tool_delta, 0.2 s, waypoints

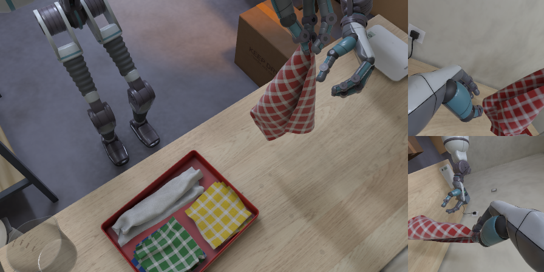R 199 498 491, 31 74 -59, 89 0 46, 0, tips 21 55 153, 31 66 156, 3 60 155. L 322 712 570, -70 41 -59, -64 -1 77, 28, tips 21 -33 153, 30 -82 155, 6 -82 155. Base. Camera 1790, 0 87 50, 100 0 0

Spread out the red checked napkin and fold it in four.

R500500500t505533484i497472487m503489494 L500500500500500500501t500500500i499500500m500500500 B500500500
